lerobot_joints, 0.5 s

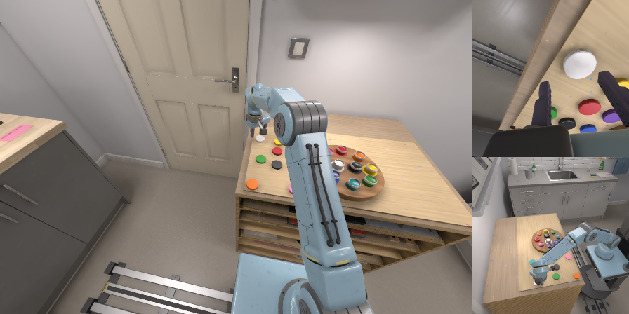R joints -20 49 3 64 -25 80 -41, 661 231 62, 0 0 -100, 66 -75 0, 57. Torso joints 455. Base. Camera 19 199 583, 67 12 -73, 18 -98 0
{"j1.pos": -19.6, "j2.pos": 48.9, "j3.pos": 3.0, "j4.pos": 63.9, "j5.pos": -25.2, "j6.pos": 79.9, "j7.pos": -41.2, "grip.pos": 79, "t1.pos": 455.1, "forward.pos": 0.0, "left.pos": 0.0, "turn_left.pos": 0.0}

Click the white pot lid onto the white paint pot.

{"j1.pos": -18.1, "j2.pos": 49.9, "j3.pos": 2.6, "j4.pos": 64.5, "j5.pos": -24.5, "j6.pos": 77.9, "j7.pos": -40.7, "grip.pos": 79, "t1.pos": 455.1, "forward.pos": 0.0, "left.pos": -0.1, "turn_left.pos": 0.0}
